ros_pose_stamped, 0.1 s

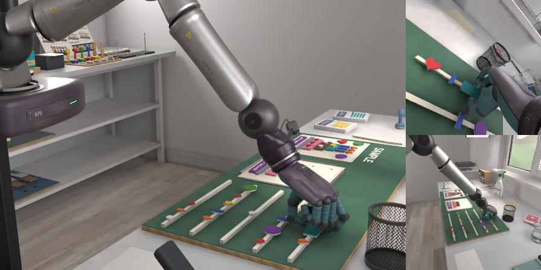R 727 24 769, 0 0 -100, 99 -17 0, 21, tips 17 22 107, 17 72 108, 7 44 74, -10 40 66, -22 39 59. Camera 871 -883 1216, -36 89 -28, 93 37 -1
pose: {position: {x: 0.7272, y: 0.0239, z: 0.7686}, orientation: {x: -0.765, y: -0.644, z: -0.001, w: 0.001}}
gripper: {position: 0.0206}
thumb: {thumb_x: 0.0167, thumb_y: 0.0220, thumb_z: 0.1067}
index: {index_x: 0.0166, index_y: 0.0717, index_z: 0.1081}
middle: {middle_x: 0.0067, middle_y: 0.0435, middle_z: 0.0736}
ring: {ring_x: -0.0103, ring_y: 0.0400, ring_z: 0.0655}
little: {little_x: -0.0216, little_y: 0.0387, little_z: 0.0592}

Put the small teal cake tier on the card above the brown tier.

pose: {position: {x: 0.7277, y: 0.0242, z: 0.7681}, orientation: {x: -0.765, y: -0.644, z: -0.001, w: 0.001}}
gripper: {position: 0.0194}
thumb: {thumb_x: 0.0171, thumb_y: 0.0241, thumb_z: 0.1067}
index: {index_x: 0.0171, index_y: 0.0686, index_z: 0.1081}
middle: {middle_x: 0.0067, middle_y: 0.0435, middle_z: 0.0737}
ring: {ring_x: -0.0103, ring_y: 0.0399, ring_z: 0.0655}
little: {little_x: -0.0212, little_y: 0.0387, little_z: 0.0596}
